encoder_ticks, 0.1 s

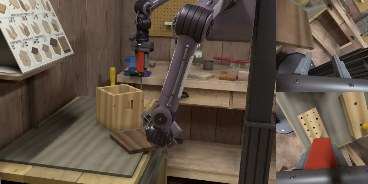R joints 103 49 -122 104 -66 3 -109, 461 -245 237, 0 0 -100, 96 -29 0, 42. L joints 38 74 -114 82 -1 63 59, 216 294 88, -2 -93 -37, -71 -25 65, 46. Torso joints 919. Base. Camera 19 1569 595, 24 -94 -26, -97 -25 2
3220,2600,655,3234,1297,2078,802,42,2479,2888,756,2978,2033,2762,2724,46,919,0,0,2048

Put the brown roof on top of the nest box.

3221,2600,655,3235,1296,2078,803,32,2281,2844,916,2897,2178,2825,2925,46,919,0,0,2048
